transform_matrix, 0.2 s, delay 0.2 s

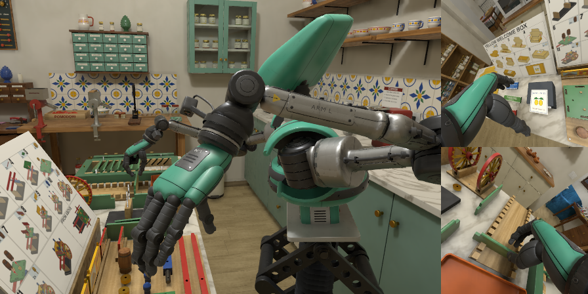R 660 -154 946, 0 1 -100, 92 38 0, 14, tips 15 32 124, 24 61 125, 7 62 125, -10 40 66, -22 39 60. L 235 568 1130, 1 0 -100, -57 -82 -1, 96, tips 15 12 123, 21 -106 124, 4 -106 125, -13 -107 122, -28 -104 102. Base. Camera 105 936 1366, 19 -95 -25, -98 -20 2
right matrix: -0.383 0.924 0.001 0.660 0.924 0.383 0.008 -0.154 0.007 0.004 -1.000 0.946; gripper: 0.014; thumb: 0.015 0.032 0.124; index: 0.024 0.061 0.125; middle: 0.007 0.062 0.125; ring: -0.010 0.040 0.066; little: -0.022 0.039 0.060
left matrix: 0.824 -0.567 0.012 0.235 -0.567 -0.824 -0.002 0.568 0.011 -0.005 -1.000 1.130; gripper: 0.096; thumb: 0.015 0.012 0.123; index: 0.021 -0.106 0.124; middle: 0.004 -0.106 0.125; ring: -0.013 -0.107 0.122; little: -0.028 -0.104 0.102
base: 0.000 0.000 0.000

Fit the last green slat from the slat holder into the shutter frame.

right matrix: -0.384 0.924 0.002 0.661 0.923 0.384 0.008 -0.153 0.007 0.005 -1.000 0.922; gripper: 0.008; thumb: 0.015 0.036 0.124; index: 0.024 0.057 0.125; middle: 0.006 0.057 0.125; little: -0.021 0.039 0.059
left matrix: 0.823 -0.567 0.012 0.235 -0.567 -0.824 -0.002 0.568 0.011 -0.005 -1.000 1.130
